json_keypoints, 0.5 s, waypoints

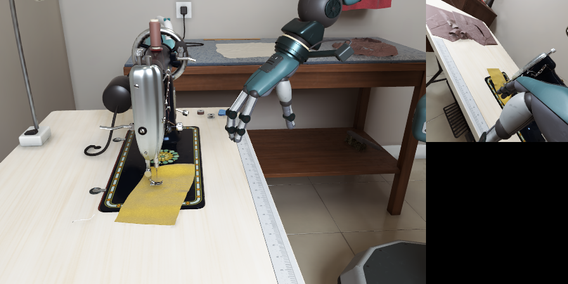R 311 537 98, 1 -4 -100, 41 91 -3, 96, tips 15 -12 123, 21 106 124, 4 106 126. Camera -41 1081 359, 60 -68 -41, -75 -66 0
{"arm": {"points": [310.2, 542.1, 218.1, 287.2, 484.6, 100.1, 335.3, 590.1, 96.3], "thumb": [14.9, -12.4, 122.9], "index": [21.3, 105.9, 124.0], "middle": [3.9, 106.2, 125.7]}}

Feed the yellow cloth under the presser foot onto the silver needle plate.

{"done": true}
